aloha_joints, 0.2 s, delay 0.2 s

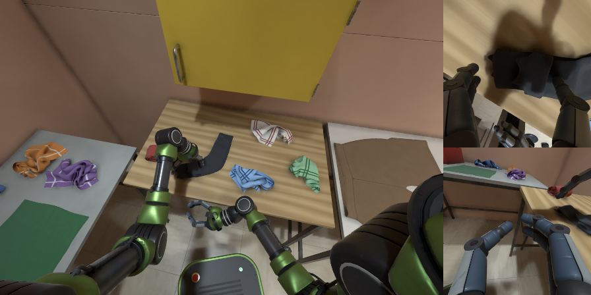R joints -18 -17 95 72 -80 -13, 367 80 800, 48 85 -21, 87 -42 26, 14, tips 0 -16 145, 12 15 147, -12 15 147. L joints -13 18 88 29 -92 117, 565 79 817, -3 15 -99, 17 -97 -15, 124, tips 0 70 146, 12 -70 147, -12 -71 147. Torso joints 600. Base. Head -9 54. Camera 105 -11 1595, 57 -9 -81, -15 -99 0
[-0.220, 0.307, 1.530, 0.500, -1.603, 2.039, 0.98, 0.000, 0.070, 0.146, 0.012, -0.070, 0.147, -0.012, -0.071, 0.147, -0.322, -0.298, 1.664, 1.265, -1.397, -0.226, 0.11, 0.000, -0.016, 0.145, 0.012, 0.015, 0.147, -0.012, 0.015, 0.147, 0.600, 0.000, 0.000, 0.000, -0.152, 0.951]

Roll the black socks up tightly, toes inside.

[-0.251, 0.324, 1.511, 0.458, -1.602, 2.064, 0.91, 0.000, 0.065, 0.146, 0.012, -0.065, 0.147, -0.012, -0.066, 0.147, -0.321, -0.298, 1.664, 1.265, -1.397, -0.226, 0.11, 0.000, -0.017, 0.146, 0.012, 0.015, 0.147, -0.012, 0.015, 0.147, 0.600, 0.000, 0.000, 0.000, -0.152, 0.949]
